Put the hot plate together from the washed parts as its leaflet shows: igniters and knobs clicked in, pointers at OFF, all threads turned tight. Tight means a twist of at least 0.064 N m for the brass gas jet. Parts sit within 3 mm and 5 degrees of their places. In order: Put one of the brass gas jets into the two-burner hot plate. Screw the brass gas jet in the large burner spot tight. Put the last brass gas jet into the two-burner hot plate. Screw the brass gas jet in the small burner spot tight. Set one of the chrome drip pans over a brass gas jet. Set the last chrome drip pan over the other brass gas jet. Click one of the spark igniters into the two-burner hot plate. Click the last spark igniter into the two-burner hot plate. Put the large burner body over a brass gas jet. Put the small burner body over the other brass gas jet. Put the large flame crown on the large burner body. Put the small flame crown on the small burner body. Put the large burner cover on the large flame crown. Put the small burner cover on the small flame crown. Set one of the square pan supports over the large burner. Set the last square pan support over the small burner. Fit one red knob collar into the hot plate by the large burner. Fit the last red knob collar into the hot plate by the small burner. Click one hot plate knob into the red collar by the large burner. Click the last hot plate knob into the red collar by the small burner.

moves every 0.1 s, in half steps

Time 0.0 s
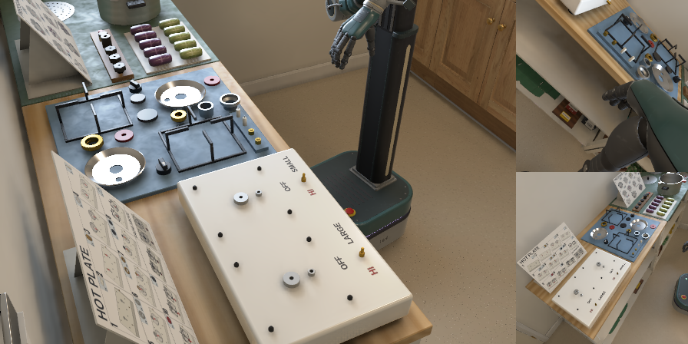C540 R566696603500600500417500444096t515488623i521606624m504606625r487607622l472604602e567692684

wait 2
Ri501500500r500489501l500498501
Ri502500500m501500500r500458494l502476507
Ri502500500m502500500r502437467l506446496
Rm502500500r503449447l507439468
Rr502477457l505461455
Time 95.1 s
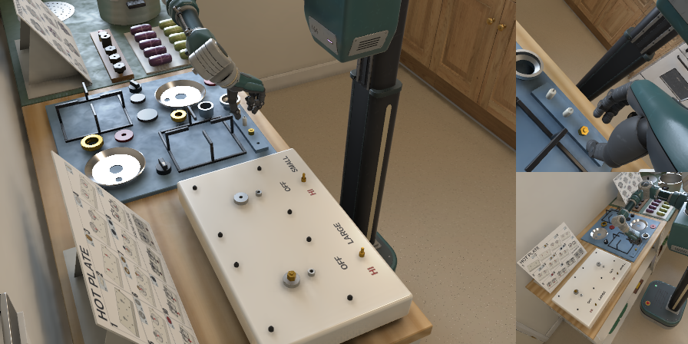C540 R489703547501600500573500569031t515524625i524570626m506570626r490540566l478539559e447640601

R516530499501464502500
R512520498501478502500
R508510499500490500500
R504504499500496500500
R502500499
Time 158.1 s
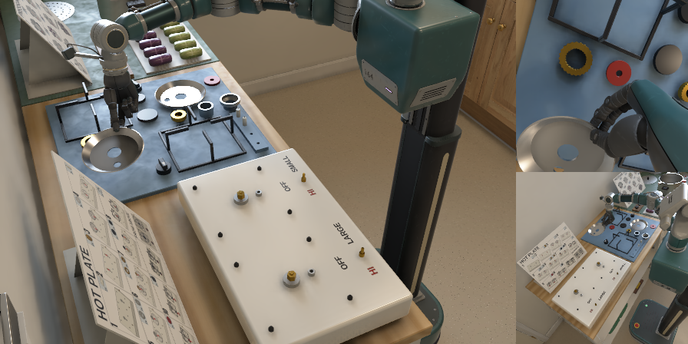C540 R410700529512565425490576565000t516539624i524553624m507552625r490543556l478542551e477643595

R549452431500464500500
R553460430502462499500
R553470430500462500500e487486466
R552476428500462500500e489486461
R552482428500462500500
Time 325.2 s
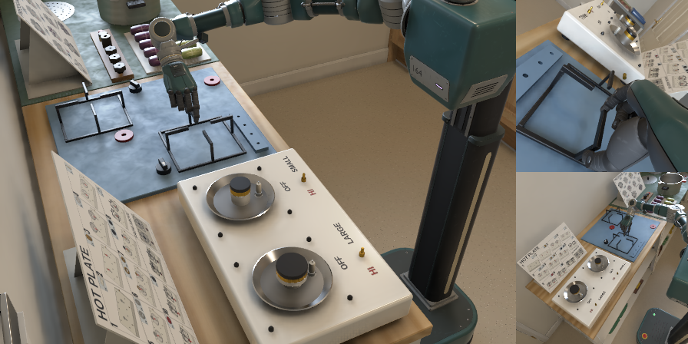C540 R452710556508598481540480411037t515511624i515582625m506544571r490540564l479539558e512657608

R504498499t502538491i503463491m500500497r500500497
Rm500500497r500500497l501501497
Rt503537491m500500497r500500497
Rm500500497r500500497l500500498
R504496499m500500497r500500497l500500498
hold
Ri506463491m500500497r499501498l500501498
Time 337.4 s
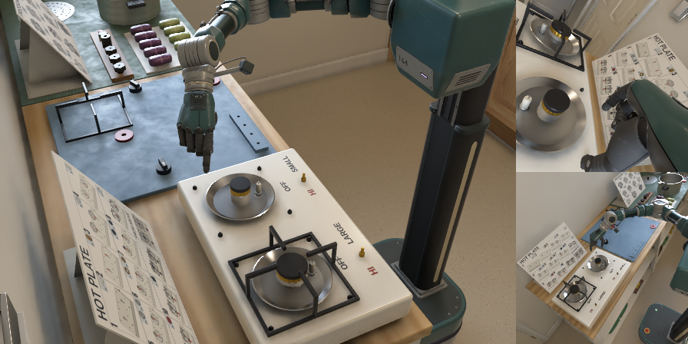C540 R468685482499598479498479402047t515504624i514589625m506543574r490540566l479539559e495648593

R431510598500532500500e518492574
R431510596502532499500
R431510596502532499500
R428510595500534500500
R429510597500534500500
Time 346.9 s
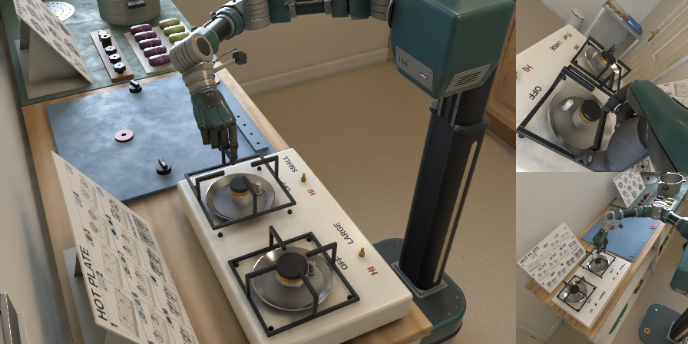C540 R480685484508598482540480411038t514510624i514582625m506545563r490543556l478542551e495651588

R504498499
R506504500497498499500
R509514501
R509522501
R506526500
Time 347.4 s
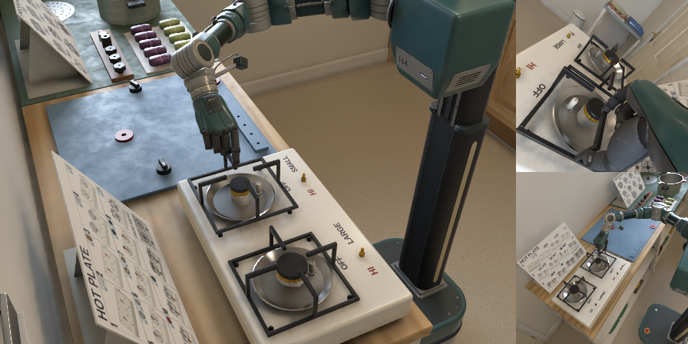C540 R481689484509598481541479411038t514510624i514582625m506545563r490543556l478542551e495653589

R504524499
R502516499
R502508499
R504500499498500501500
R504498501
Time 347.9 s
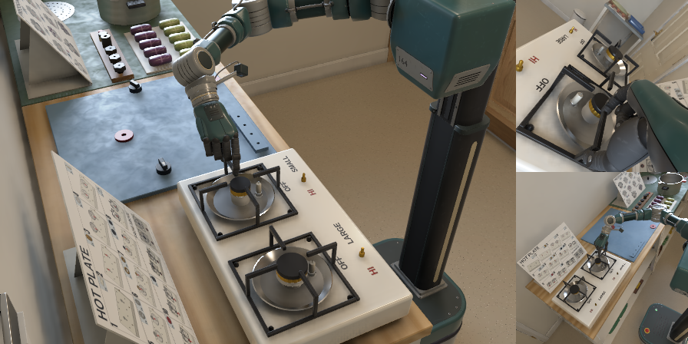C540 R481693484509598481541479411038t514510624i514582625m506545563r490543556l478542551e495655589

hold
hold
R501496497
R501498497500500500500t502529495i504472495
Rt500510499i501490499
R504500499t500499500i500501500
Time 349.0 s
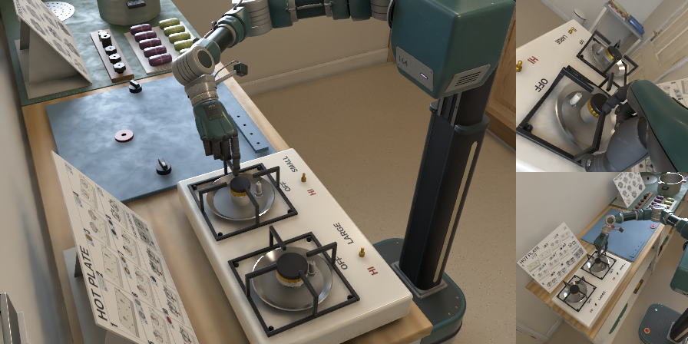C540 R481692484509598481541479411046t514505624i514587625m506544564r490542557l478541552e495655588

Rt501499500i501502500m500498507r500498506l500499503
Ri501499500m500499507r500499504l501499506
Rt501502500m500500506l501499504
R504496499t500502500r500498503l501499504
R504488499r500498503l500500502
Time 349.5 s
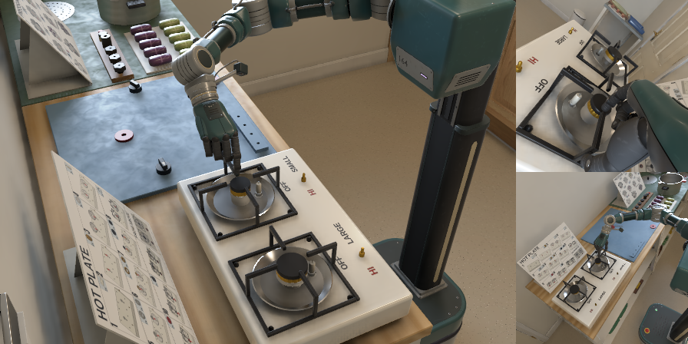C540 R481692484509598481541479411045t515505624i515588625m506543573r490541562l479539558e495655588

R503474501m500500501r500499503
R497460505500502500500l500500501e497476505
R489452512501508502500r500501501
R468466530503520501500r500501501
R449490548504530501500r500501501
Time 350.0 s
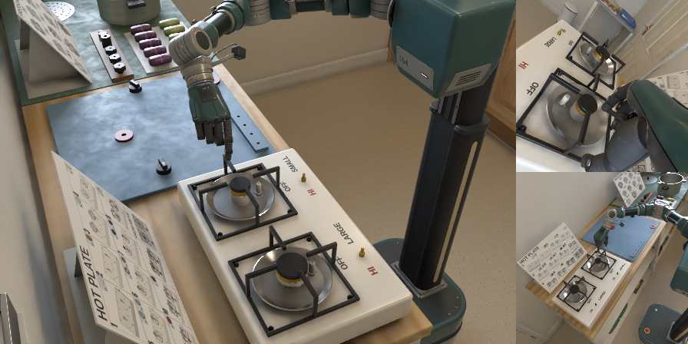C540 R478684487507598481535480408045t515506624i515588625m506543574r490540565l479539560e495650592

R428516564507540502500
R420532570507546502500
R417540576507548502500e516498554
R417540576509548501500e515496546
R417540576509548501500e511496534
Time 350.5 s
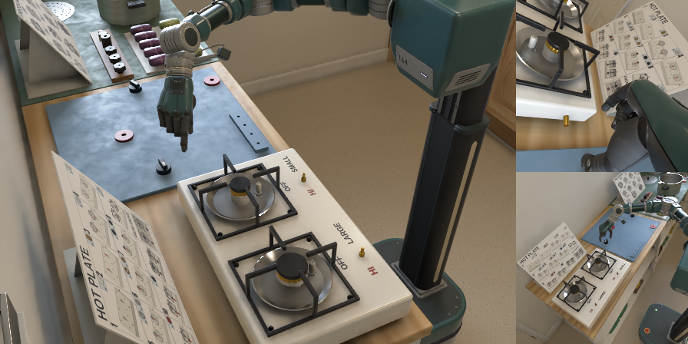C540 R454692508499599487491487401045t515506624i515588625m506543574r490540566l479539560e499649605

R417540574508548499500e511500528
R415540574506548500500e509498522
R415540574508548499500
R415538574508548499500
R417538574508548498500
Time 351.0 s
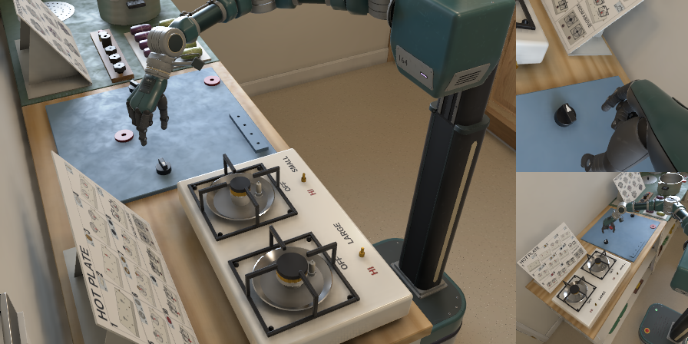C540 R430703528497600494450493414045t515506624i515588625m506543574r490540566l479539560e500649610

R417540576506548498500
R417540574506548498500
R418540571506546498500
R426536564506542498500e484510457
R446528547506532498500e486506458
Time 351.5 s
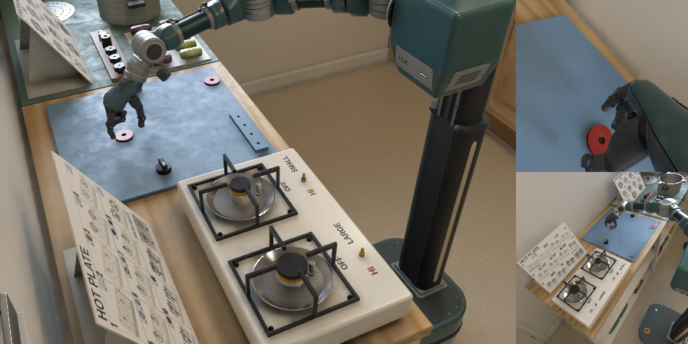C540 R410713545499600499421499438045t515506624i515588625m506543574r490540566l479539560e498651604

R468518530504520499500
R487508511502510499500
R499500503
hold
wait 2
Rt500498500i501503500m500500504
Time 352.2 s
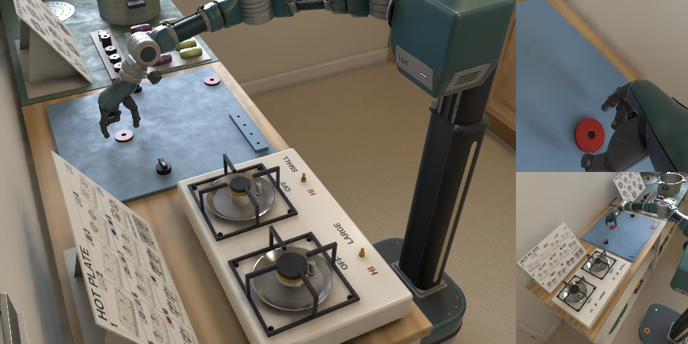C540 R405716549500600500416500446045t515506624i515588625m506543574r490540566l479539560e497652600

Rt500493501i504509501m499505523
Rt500486500i506515500m499528544
Rt500485499i506514499m500552544
Rt500489498i505508498m501555526
Rm501537507
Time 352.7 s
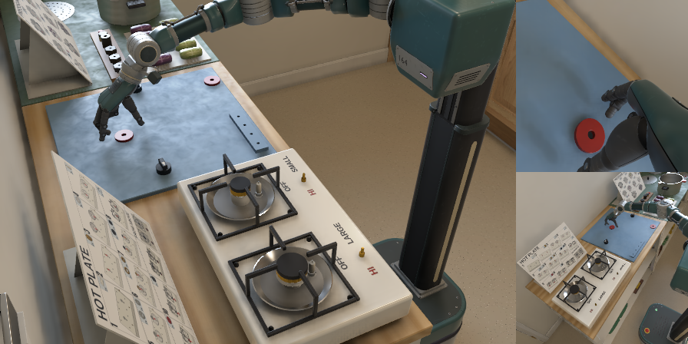C540 R405716549500600500416500446093t515490624i522604625m505590626r490540566l479539560e497652600

Rm501517500
hold
hold
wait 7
R504498499t500509501i500492501m500495499
Rt500515501i500486501m500490499
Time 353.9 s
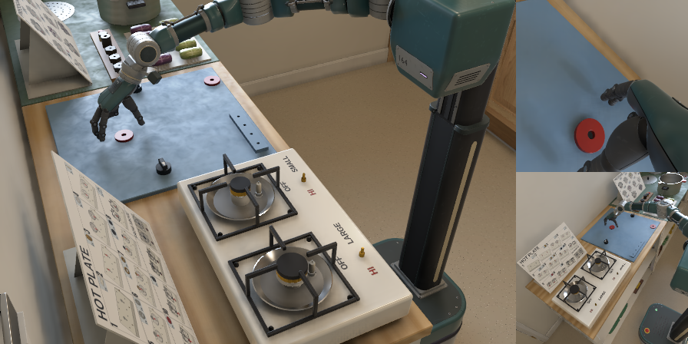C540 R405716549500600500416500446094t515493624i523600625m506604625r490540566l479539560e497652600

Rt500515501i500485501m500488500
Rt500513500i500488500m500487500
Rt500506500i500495500m500487500
Rt500506500i500496500m500495500
Rt500503500i500497500m500495500
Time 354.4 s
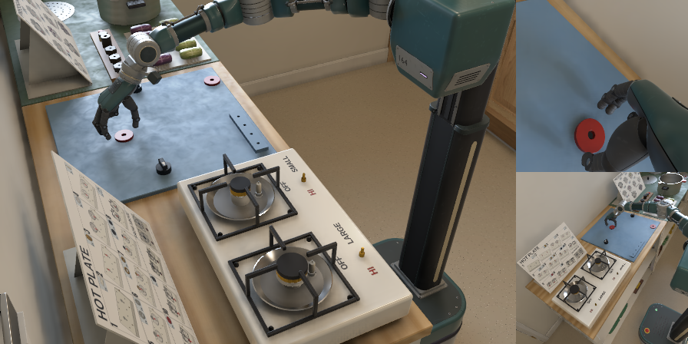C540 R405716549500600500416500446063t515508624i523586625m506587625r490540566l479539560e497652600

Rt500505500i500498500m500499500l500500499
Rt500501500l501500500
Ri501499500m500498500
hold
R504500501
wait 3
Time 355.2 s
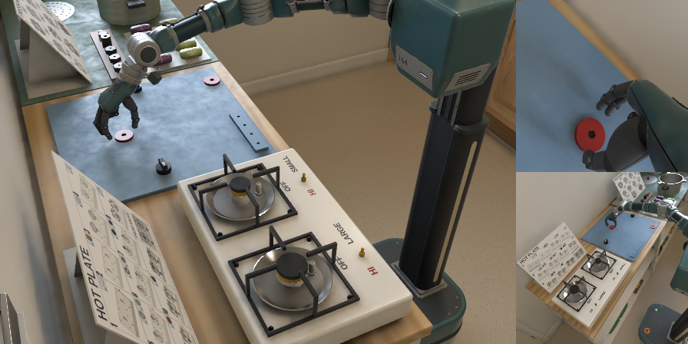C540 R405716549500600500416500446058t515510624i524584625m506584625r490540566l479539560e497652600

R504500501
hold
hold
R504500499
hold
R506500498
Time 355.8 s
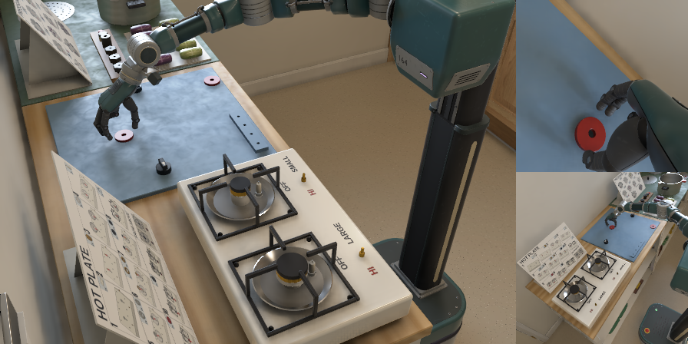C540 R405717550500600500416500446058t515510624i524584625m506584625r490540566l479539560e497652600

R506500500
R504504501
R504510501
R504516499
R504514499
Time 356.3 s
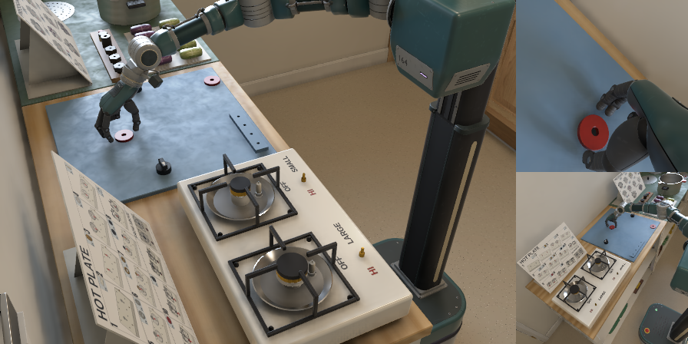C540 R405719550501600500416501446058t515510624i524584625m506584625r490540566l479539560e498654600

R504508499
R506504498
Ri499501500m500501501
hold
Rt500504500i500495500m500496500
Rt500505500m500495500
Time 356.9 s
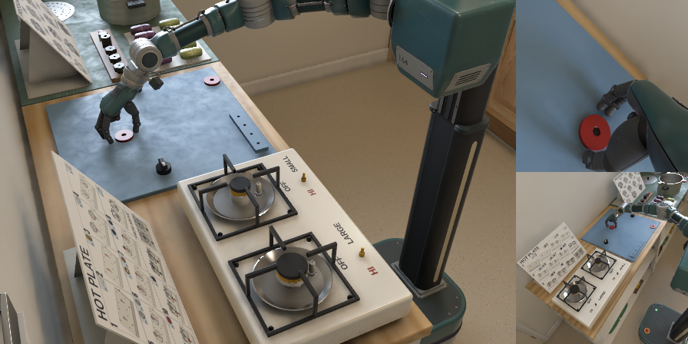C540 R405720550500600500416500446057t515511624i523583625m506583625r490540566l479539560e498654600

Rt500505500
R506504500t500504500i500495500m500495500
Rt500504500i500495500m500496500
Rt500504500i500495500m500496500
Rt500504500i500495500m500496500
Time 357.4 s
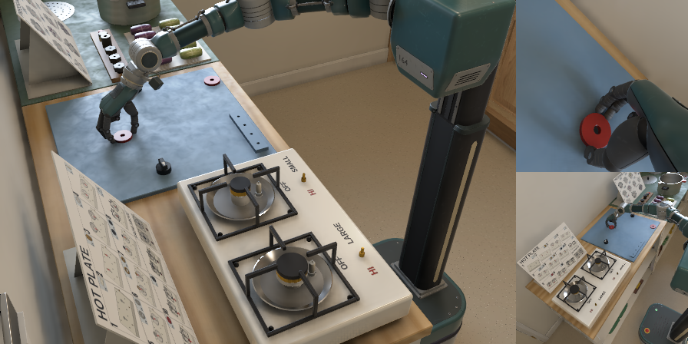C540 R405720550500600500416500446046t515516624i524578625m506576625r490540566l479539560e498654600

Rt500499500i500495500m500501500
Ri500495500m500501500
Ri500495500
Ri500494500
hold
Rt500503500i499498500m500499500
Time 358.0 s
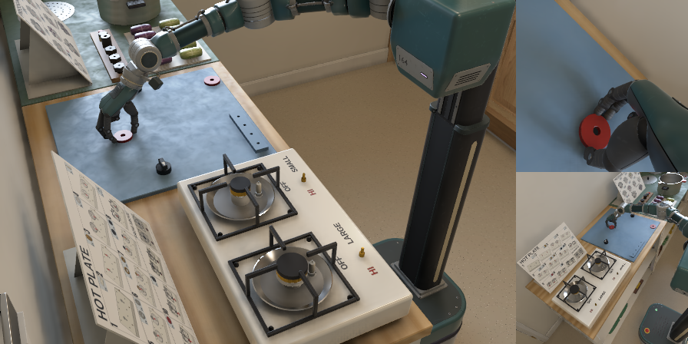C540 R405720549500600500416499446045t515514624i524573626m506576625r490540566l479539560e498654600

Rt501508499i499497499m500497499r500500499l500500499
Rt501510499i499496499m500496499r500500497l500500497
hold
Ri499494499r500500497l500500497
Rm500497500r500500497l500500498
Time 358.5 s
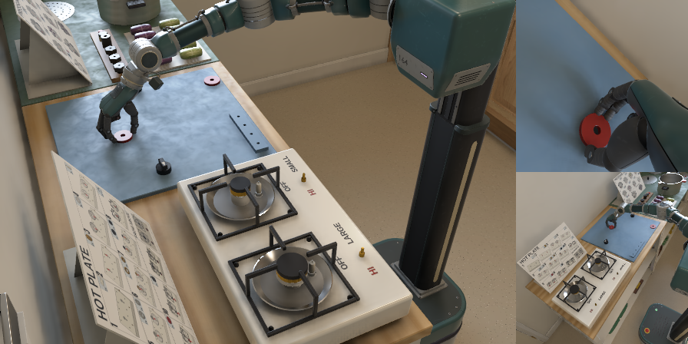C540 R405720549500600500416500446042t515517624i524574625m506575625r490540563l479539557e498654600

Rl501500498
Rr500500497l501501498
hold
R506500500t500508499r499501497l500500498
R506490500
R515476493500498500500l500501498
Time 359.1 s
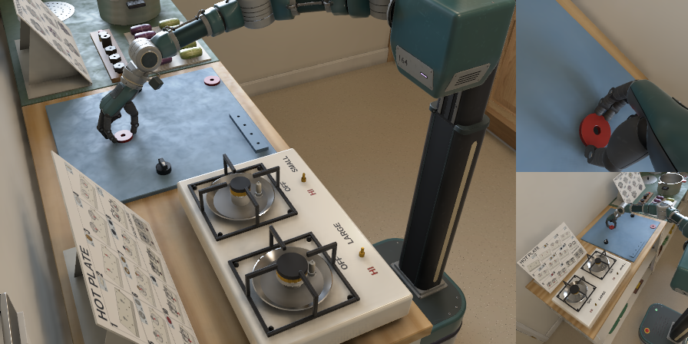C540 R405720550500600500416500446042t515517624i524574625m506575625r490541558l479540553e498654600

R529456478500494500500
R548444461500488500500r500501499l500501499
R569444441500482500500e506466530
R584448428500478500500
R589450425500478500500
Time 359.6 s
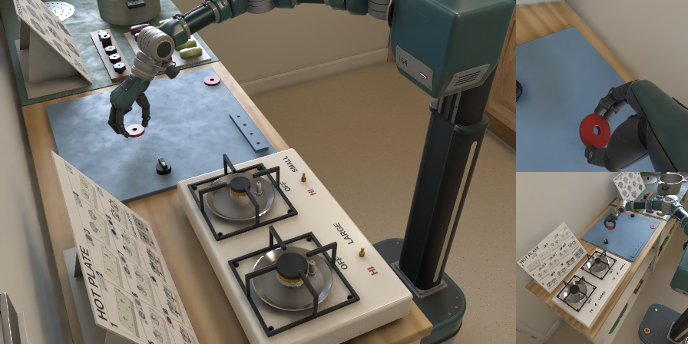C540 R419707538499600500423500436042t515517624i524573625m506574625r490542557l478541552e499646608

R591452424499478498500
R590452422499476498500
R590452422501476497500
R590452422500476500500e494478489
R590452422500476500500
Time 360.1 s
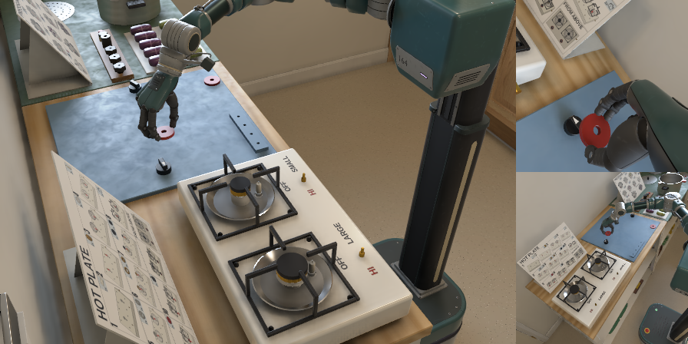C540 R442695519499600500438500422042t515517624i524573625m506574625r490542557l478541552e499642609

R591452424499476498500
R591456424499476498500
R590462422499476498500
R591472419499476498500e486488458
R593484419500476500500e486488452
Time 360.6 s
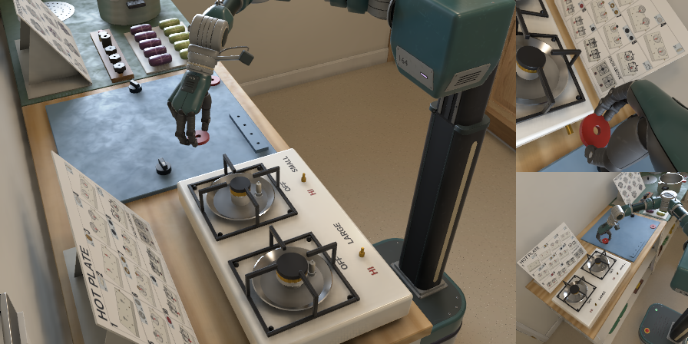C540 R463685501500600500454500411042t515517624i524573625m506574625r490542557l478541552e496638601

R595494418500476500500e487490447
R598500419500474500500
R597498418500474500500
R595498418500476500500
R597500418499476498500
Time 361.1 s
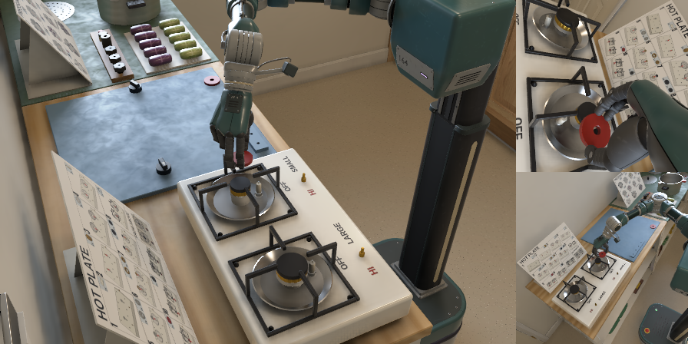C540 R490684477500600500478500402042t515517624i524573625m506574625r490542557l478541552e493636584

R597500418499474498500e498496418
R595500418500474500500
R596502420500474500500
R596506420498476501500
R596514420498476501500
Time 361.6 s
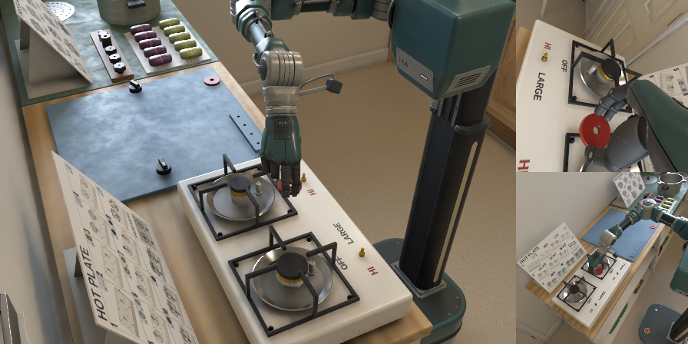C540 R515685456500600500501500400042t515517624i524573625m506574625r490542557l478541552e495637561

R595518418500476500500e525514403
R595520418500476500500e531512403
R594522421498476501500e537512408
R590522426498476501500
R577518435498480501500
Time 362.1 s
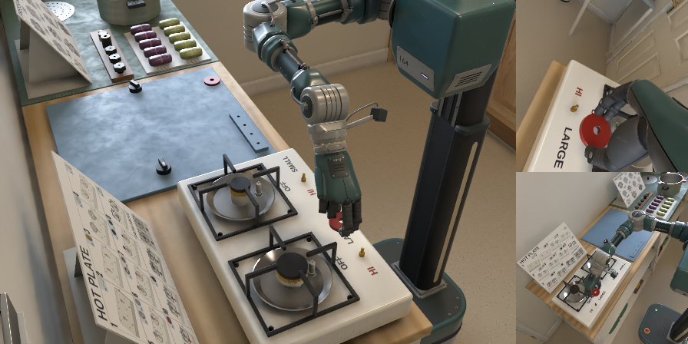C540 R539690436500600501523501403042t515517624i524573625m506574625r490542557l478541552e504640536

R556512452498486501500
R536506474499492498500
R516502491499496498500
hold
hold
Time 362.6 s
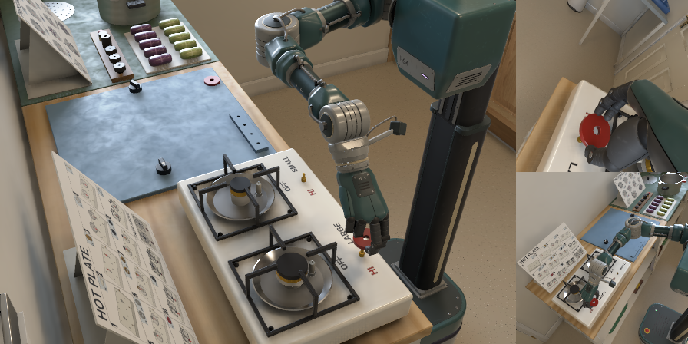C540 R548692428501600501530500405042t515517624i524573625m506574625r490542557l478541552e509643528

hold
hold
hold
R501500502
R499500503
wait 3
R503502503
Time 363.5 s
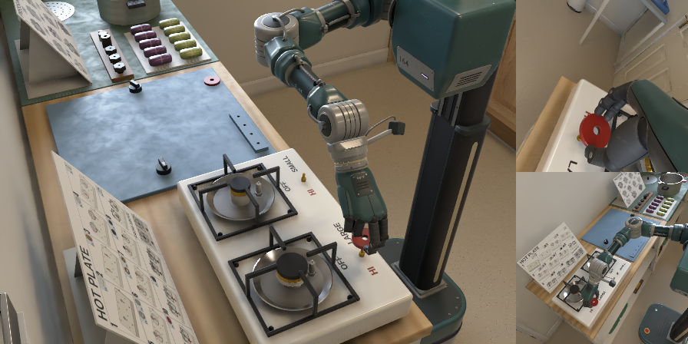C540 R547692429501600500530500405042t515517624i524573625m506574625r490542557l478541552e509643528

R501506504
R502512506
R502520506
R501530504
R501536502
